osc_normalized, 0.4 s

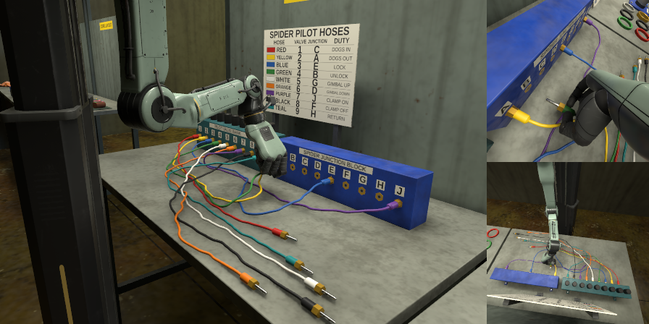R 403 182 60, 1 37 -93, 38 -86 -34, 3, tips 22 40 128, 24 70 130, 8 54 76, -14 52 68. Base. Camera 69 -822 415, 24 93 -29, 97 -25 0

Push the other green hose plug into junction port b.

[0.009, 0.005, -0.015, -0.001, 0.001, 0.017, 1.00, 0.000, 0.000, 0.000, 0.000, 0.000, 0.000, 0.000, 0.000, 0.000, 0.000, 0.000, 0.000, 0.000, 0.000, 0.000]
